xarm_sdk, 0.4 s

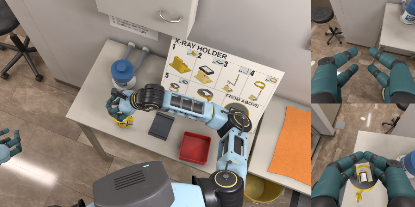R 462 41 173, 28 63 -72, 92 -40 1, 0, tips 18 -6 130, 19 7 131, -19 29 131, -19 -27 131. L 411 400 196, 72 -26 -64, -34 -94 0, 18, tips 19 17 131, 19 -17 131, -19 -17 131, -19 17 131. Base. Camera 1 -20 1252, 38 -8 -92, -20 -98 0
right.set_servo_cartesian([462.2, 41.3, 173.3, 179.6, -43.5, 66.5])
right.set_gripper_position(0)
right.move_thumb(18.4, -5.6, 130.4)
right.move_index(18.6, 7.5, 130.7)
right.move_middle(-18.6, 28.6, 131.1)
right.move_ring(-18.6, -26.6, 131.0)
left.set_servo_cartesian([411.1, 399.9, 195.8, 179.7, -50.2, -19.7])
left.set_gripper_position(135)
left.move_thumb(18.6, 17.2, 131.3)
left.move_index(18.6, -16.7, 131.2)
left.move_middle(-18.6, -17.0, 131.1)
left.move_ring(-18.6, 17.0, 131.0)
base.move(0.0, 0.0, 0.0)

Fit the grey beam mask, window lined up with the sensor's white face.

right.set_servo_cartesian([457.7, 29.1, 142.0, 178.7, -37.9, 66.6])
right.move_thumb(18.4, -4.1, 129.9)
right.move_index(18.6, 4.6, 128.9)
right.move_middle(-18.6, 23.2, 130.7)
right.move_ring(-18.6, -21.1, 130.1)
left.set_servo_cartesian([411.1, 399.7, 196.0, 179.8, -50.2, -19.8])
left.set_gripper_position(136)
left.move_thumb(18.6, 17.3, 131.4)
left.move_index(18.6, -16.6, 131.3)
left.move_middle(-18.6, -17.0, 130.7)
left.move_ring(-18.6, 17.8, 130.8)
